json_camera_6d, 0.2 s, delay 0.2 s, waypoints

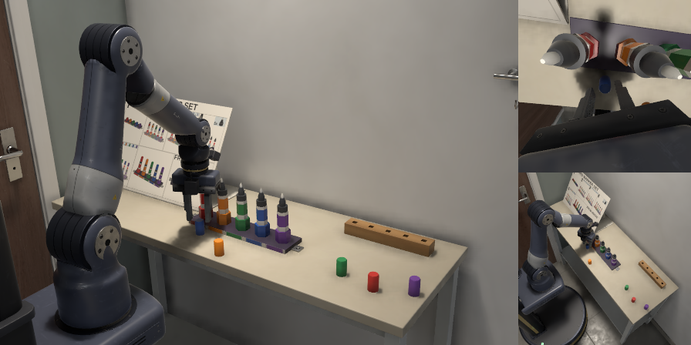R -153 111 1494, 3 93 36, 98 5 -21, 39. Base. Camera 693, -3 -93 -37
{"arm": {"position": [-0.153, 0.111, 1.494], "rotation": [0.220, -0.357, 0.908, 0.975, 0.055, -0.214], "gripper": 0.039}, "base": [0.000, 0.000, 0.000]}

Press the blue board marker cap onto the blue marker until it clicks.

{"arm": {"position": [-0.152, 0.128, 1.501], "rotation": [0.220, -0.362, 0.906, 0.975, 0.052, -0.216], "gripper": 0.039}, "base": [0.000, 0.000, 0.001]}
